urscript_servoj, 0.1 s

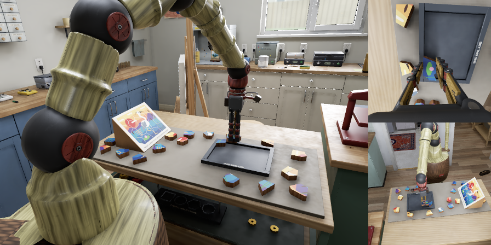R joints 34 32 25 75 0 48 -111, 586 -378 931, 0 0 -100, -97 23 0, 37. Torso joints 244. Base. Camera -326 -277 1359, 92 11 -38, 11 -99 -3
servoj([0.5998, 0.5533, 0.4369, 1.3016, 0.0015, 0.8403, -1.9386])
rq_move(183)
set_torso([0.244])
set_base([0.000, 0.000, 0.0000])

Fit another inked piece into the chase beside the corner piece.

servoj([0.5996, 0.5594, 0.4386, 1.2987, 0.0017, 0.8354, -1.9382])
rq_move(199)
set_base([0.000, 0.000, -0.0002])
